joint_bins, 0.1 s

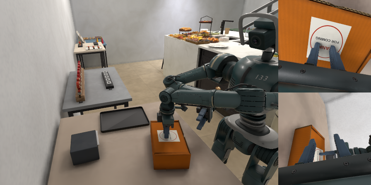R joints 65 34 -99 143 -17 -81 -2, 379 5 170, 84 50 -21, 22 5 98, 45. L joints 100 -6 -111 60 -70 77 39, 510 -68 101, 0 0 -100, 38 92 0, 25. Torso joints 502. Base. Camera 878 512 657, -33 -84 -44, -92 38 -3

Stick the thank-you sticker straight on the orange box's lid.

128 128 128 128 128 128 128 105 129 129 128 129 128 129 128 59 128 128 128 128
